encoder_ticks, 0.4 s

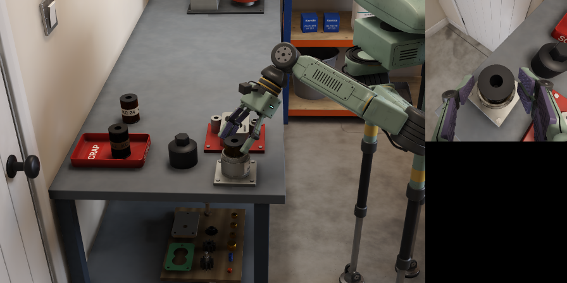R joints -83 97 60 132 -77 -91 115, 676 138 105, 63 19 -75, 29 -96 0, 70. Torso joints 543. Base. Camera 1103 1391 916, -24 -82 -52, -95 30 -4
1100,3149,2732,3553,1171,1014,3352,70,543,0,0,2048

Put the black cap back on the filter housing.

1107,3160,2712,3539,1146,999,3342,99,543,0,0,2048
